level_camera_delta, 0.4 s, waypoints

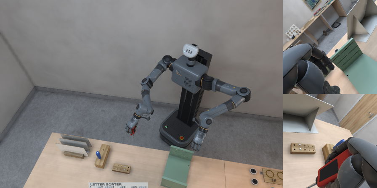R -121 1484 860, -3 100 -3, -77 -4 -63, 34, tips 3 20 121, 25 67 124, 6 75 125, -14 68 122. L 344 1439 700, -5 99 -9, 47 10 88, 36, tips 17 -20 123, 26 -73 124, 6 -73 125, -15 -73 121. Base. Camera 1778, -3 77 64, 100 4 0

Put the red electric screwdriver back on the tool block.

R502498499500500500485t513545482i498474490m500482494r500497499 L502500500500500500499t500500500i501499500m500500500r500500500 B500500421
